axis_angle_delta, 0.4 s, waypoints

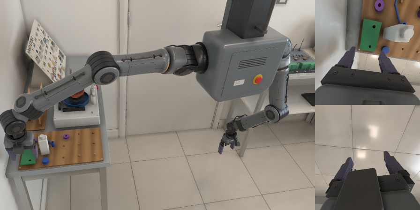R 170 -271 387, 0 0 -100, 12 -99 0, 94. L 34 896 871, 17 -3 -99, -18 -98 0, 70. Base. Camera -875 790 1777, 71 -35 -61, -39 -92 8

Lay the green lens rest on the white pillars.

right position: 0.0 0.1 -0.8
left position: 0.0 0.0 -0.8
base: 0.0 0.0 0.0
